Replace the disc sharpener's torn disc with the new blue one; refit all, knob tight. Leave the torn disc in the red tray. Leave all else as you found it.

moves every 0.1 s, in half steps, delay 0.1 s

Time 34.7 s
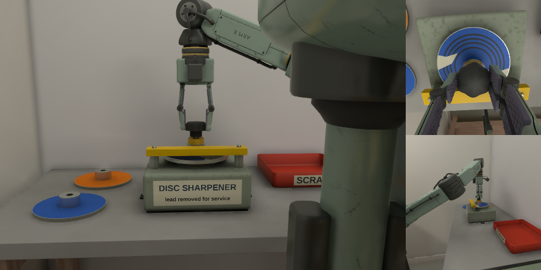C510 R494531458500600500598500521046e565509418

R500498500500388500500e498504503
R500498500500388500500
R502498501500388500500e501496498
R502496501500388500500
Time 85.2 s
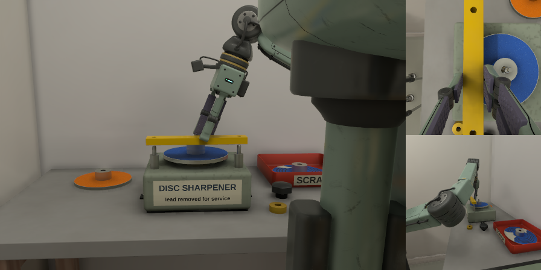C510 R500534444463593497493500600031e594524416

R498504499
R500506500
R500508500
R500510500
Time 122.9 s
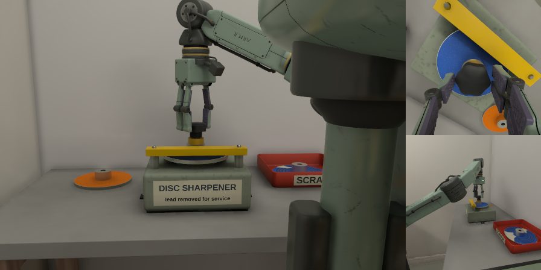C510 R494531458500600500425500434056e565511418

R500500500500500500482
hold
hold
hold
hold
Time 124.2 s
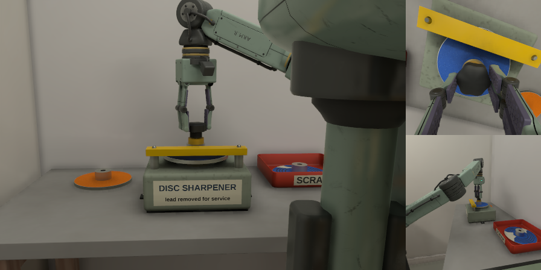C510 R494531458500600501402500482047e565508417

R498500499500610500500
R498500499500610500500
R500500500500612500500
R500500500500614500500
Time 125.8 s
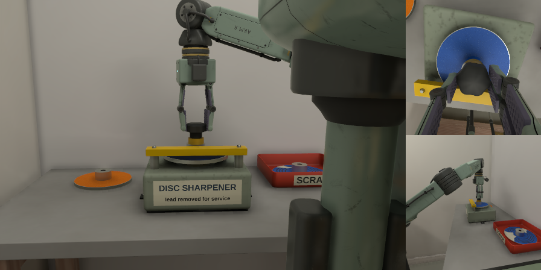C510 R494531458500600499599500510047e566502413

R500500500500612500500e501504503
R500500500500614500500
R500500500500612500500e500500500
R500500500500600500500e500508504
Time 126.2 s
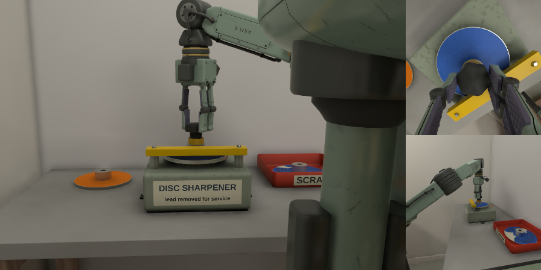C510 R494531458500600500568500426046e566502413

R500500500500578500500
R500500500500562500500
R500500500500558500500
R500500500500544500500
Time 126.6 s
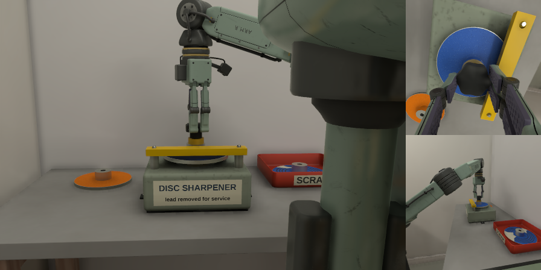C510 R494531458500600500518500402046e566501413

R500500500500522500500
hold
hold
R500500500500500500510
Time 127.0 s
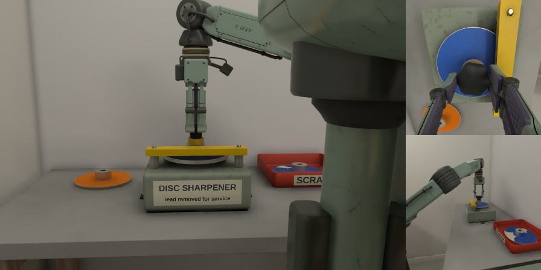C510 R494531458500600500503500400047e566501412

R500500500500500500509
hold
hold
R500500500500492500500
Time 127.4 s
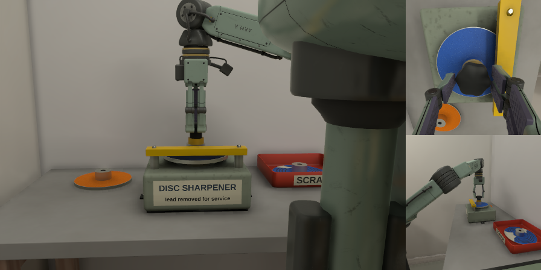C510 R494531458500600500503500400056e566501412

R500500500500454500500
R500500500500412500500
R500500500500392500500
R500500500500388500500
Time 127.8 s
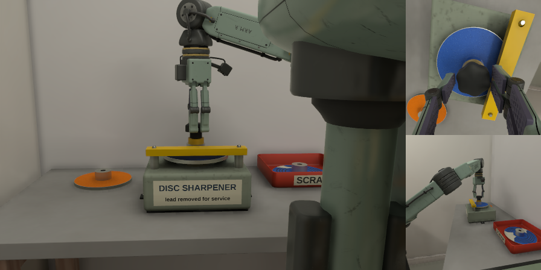C510 R494531458500600500545500411056e566504414

R500500500500390500500
R500500500500386500500
R500500500500388500500
R500502500500388500500
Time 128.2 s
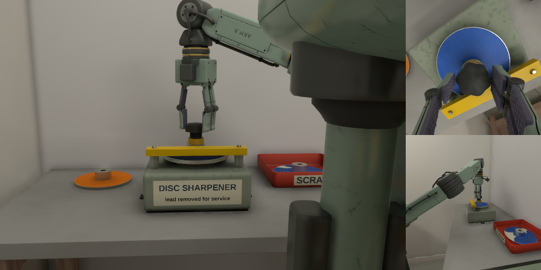C510 R494531458500600499596500473056e565508417

R500500500500390500500
R500500500500386500500
R500500500500386500500e497506505
R500502500500386500500
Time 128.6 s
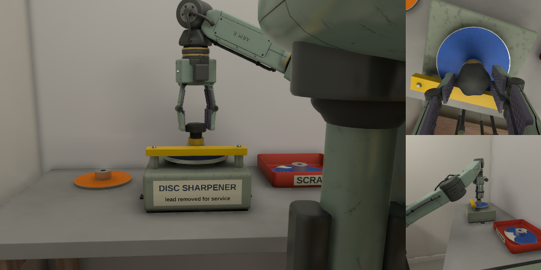C510 R494531458500600499585500553056e564510418

R500500500500390500500e500500500
R498500499500388500500
R500498500502386501500e501496498
R500500500500386500500
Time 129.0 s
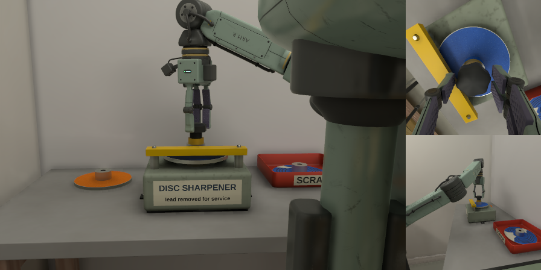C510 R494531458501600500519500598056e564511418

R500500500500390500500e501498498
R498502499500386500500
R500500500500390500500e503498499
R500500500500386500500
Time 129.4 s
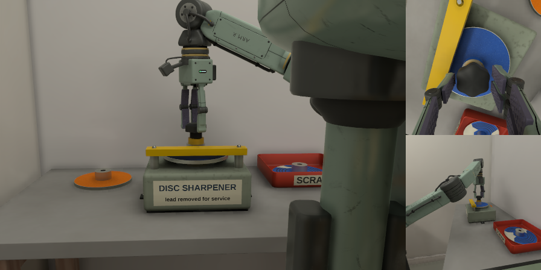C510 R494531458500600500440500580056e565511418

R500500500500388500500e503500499
R500500500500390500500
R500498500500390500500e501498498
R500500500500388500500
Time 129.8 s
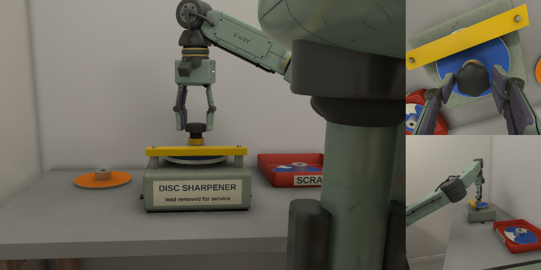C510 R494531458500600500400500510056e565511419

R500500500500388500500e501498498
R500502500500394500500
R500500500500436500500
R500500500500476500500
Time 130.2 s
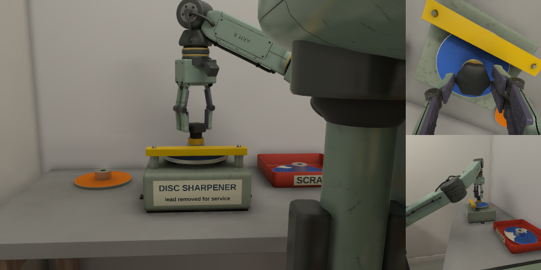C510 R494531458500600500422500438056e565512419

hold
hold
R500500500500500500483
hold
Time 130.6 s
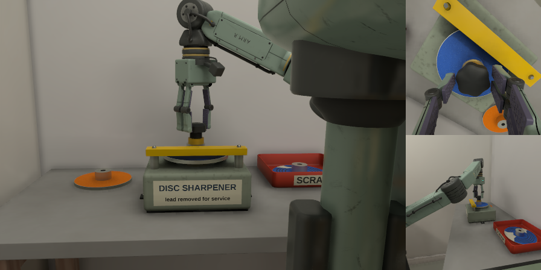C510 R494531458500600500425500434055e565512419

hold
hold
hold
hold
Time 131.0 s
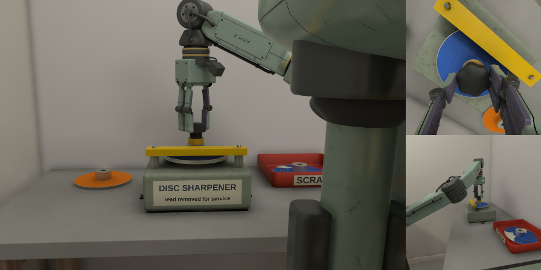C510 R494531458500600500425500434047e565512419

hold
hold
R500500500500506500500
R500500500500528500500e503490495
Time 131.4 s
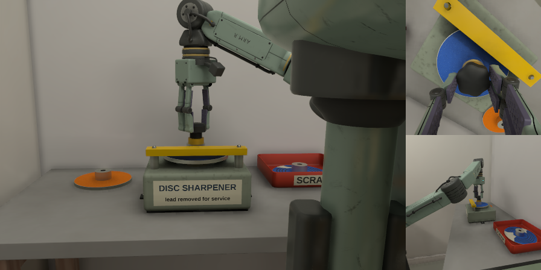C510 R494531458500600500424500435047e565512419

R500500500500552500500
R500500500500564500500
R500500500500566500500
R500500500500566500500
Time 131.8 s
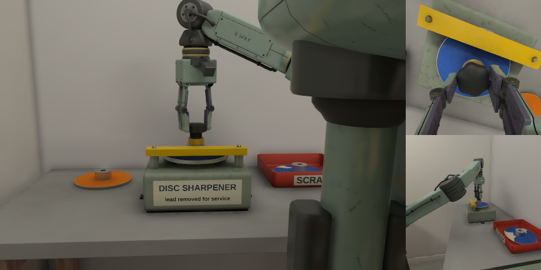C510 R494531458500600500404500473047e565509418

R500500500500566500500
R500500500500566500500
R500500500500566500500
R500500500500566500500
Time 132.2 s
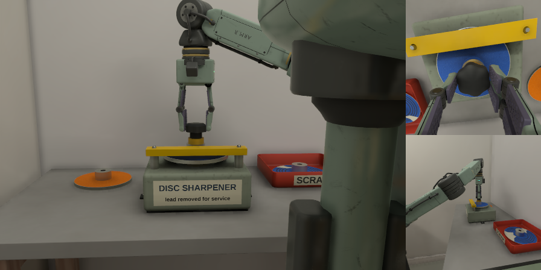C510 R494531458500600500401500515047e566508417

R500500500500568500500
R500500500500566500500
R500500500500566500500
R498500499500564500500
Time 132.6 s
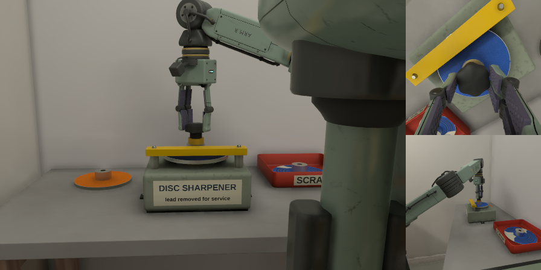C510 R494531458500600500424500565047e566505415

R498500499500566500500
R500500500500568500500
R500500500500568500500
R500500500500566500500e499502502
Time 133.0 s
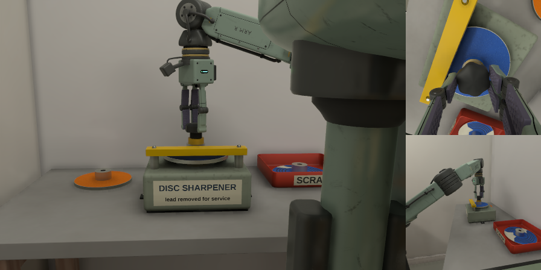C510 R494531458500600500464500593047e566502413

R500500500500564500500
R500500500500566500500
R498500499500566500500e497500501
R500500500500566500500e496510507
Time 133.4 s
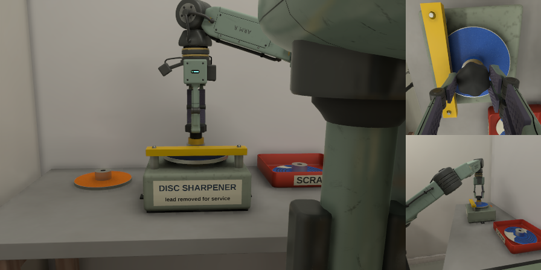C510 R494531458500600500512500599047e566502413

R500500500500566500500
R500500500500566500500
R500500500500566500500
R500500500500566500500e500504504
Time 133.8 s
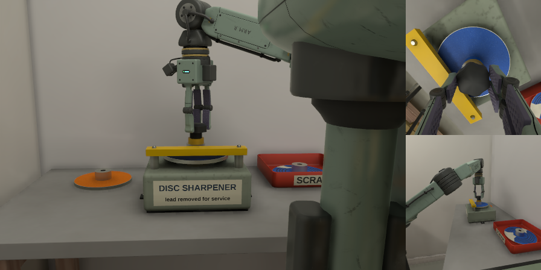C510 R494531458500600500558500582047e566501413

R500500500500564500500
R500500500500566500500
R500500500500568500500e499496497
R500500500500498500500e500500500
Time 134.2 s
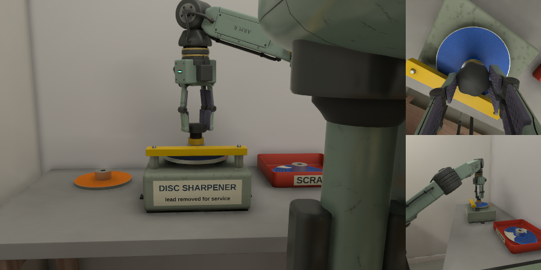C510 R494531458500600500588500548047e566502413

hold
hold
hold
hold
R500500500500516500500e499504502
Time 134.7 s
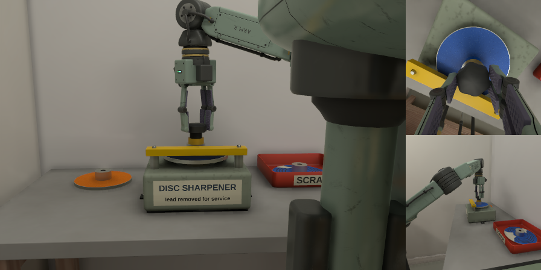C510 R494531458500600500583500556047e566502413

R500500500500536500500e499512509
R500500500500536500500
hold
hold
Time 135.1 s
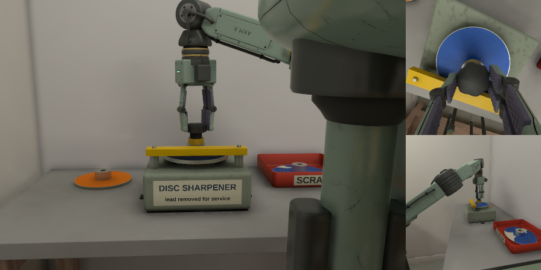C510 R494531458500600500590500544047e566503414

R500500500500510500515
hold
hold
hold
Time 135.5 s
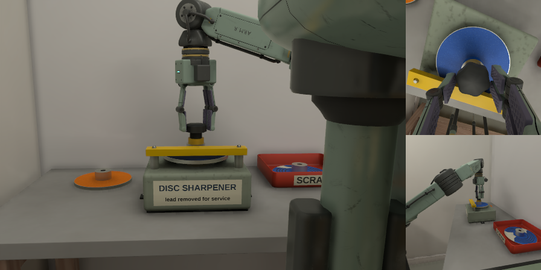C510 R494531458500600500591500541061e566503414

hold
hold
R500498500
R500484500
R501468498502498501500
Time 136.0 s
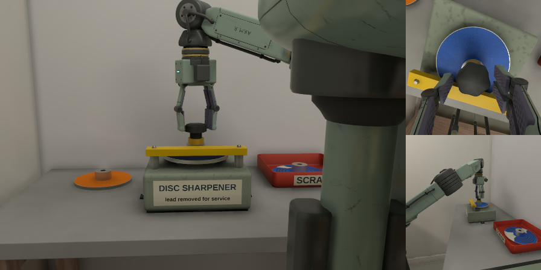C510 R495531458500600500592500540062e566502414

R505452496512492503500
R515444495523486505518e529480483
R535454484529482506500e567490482
R552472476529482506500e594508484
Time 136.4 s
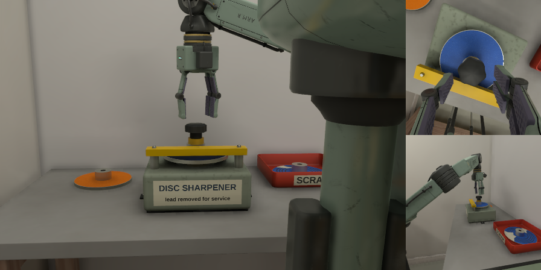C510 R497521457498599511589497546065e572499410

R564488468530482509500e608526488
R566498465527480509500e614534482
R563508461526480511500e610534473
R558512458526482511500e606540468
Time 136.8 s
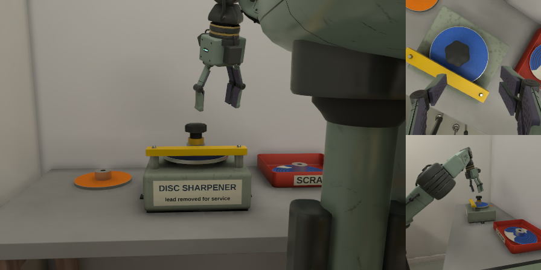C510 R510518450488594532582491557080e596505406

R543510463526482511500
R528506473523482512500
R512502484514490508500
R503502495503496502500
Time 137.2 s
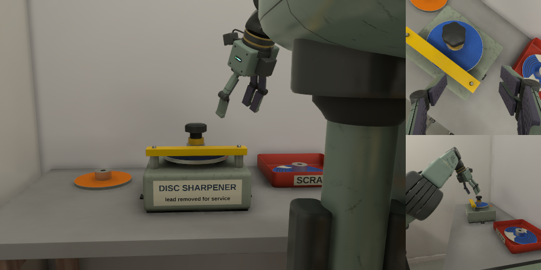C510 R518520442475585547575486565080e611513401

hold
R499500502
hold
hold
